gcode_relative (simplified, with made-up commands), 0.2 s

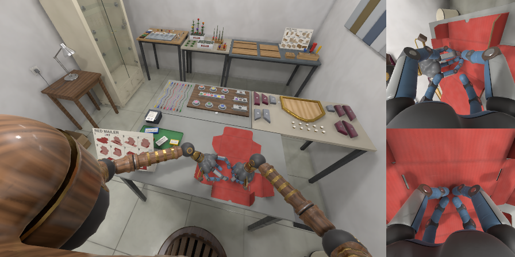R 584 -101 23, -2 20 -98, 61 78 14, 18, tips 0 -19 178, 19 0 179, 0 19 179, -19 0 178. L 527 -3 149, 7 -79 -61, -71 39 -59, 79, tips 0 49 179, 50 0 179, 0 -50 179, -50 0 179. Base. Camera 105 29 1031, 60 23 -76, 36 -93 0

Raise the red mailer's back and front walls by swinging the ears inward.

T1 G91 G1 X0.0 Y0.0 Z0.0 A0.0 B0.0 C0.0 S33.7
T2 G91 G1 X-33.6 Y-4.5 Z-3.7 A0.3 B-2.0 C-8.0 S79.2
